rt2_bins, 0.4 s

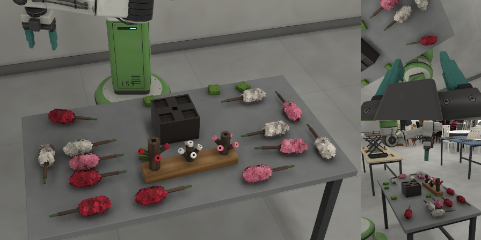R 596 -220 1161, -6 -2 -100, -12 -99 3, 66. Base. Camera 2021 210 2005, -77 2 -63, 1 100 1

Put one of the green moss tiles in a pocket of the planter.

0 128 128 128 128 128 128 76 108 149 128
